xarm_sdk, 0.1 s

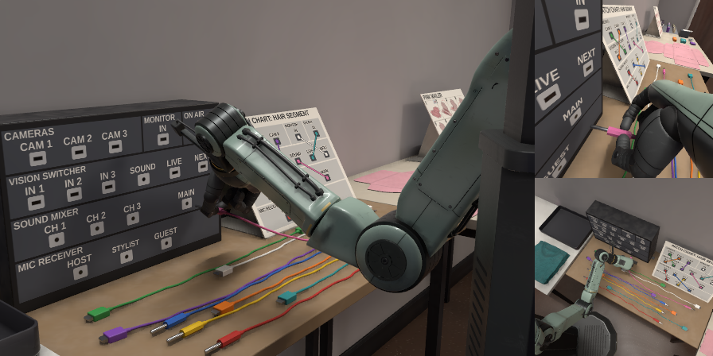R 454 508 885, 22 41 -89, 88 -47 0, 0, tips 23 42 129, 27 68 131, 8 54 76, -13 52 68. Base. Camera -597 243 1205, 96 15 -22, 16 -99 0
arm.set_servo_cartesian([453.7, 508.5, 884.9, -179.7, -27.6, 61.6])
arm.set_gripper_position(0)
arm.move_thumb(22.8, 41.9, 128.9)
arm.move_index(26.5, 67.6, 131.2)
arm.move_middle(7.8, 53.8, 76.1)
arm.move_ring(-13.5, 52.2, 67.7)
base.move(0.0, 0.0, 0.0)

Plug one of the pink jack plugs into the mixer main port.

arm.set_servo_cartesian([465.0, 524.2, 883.7, -179.7, -27.6, 57.6])
arm.move_thumb(24.1, 54.8, 121.8)
arm.move_index(27.3, 55.5, 124.1)
arm.move_middle(7.8, 53.8, 76.0)
arm.move_ring(-13.5, 52.3, 67.7)
base.move(-0.1, 0.0, 0.0)
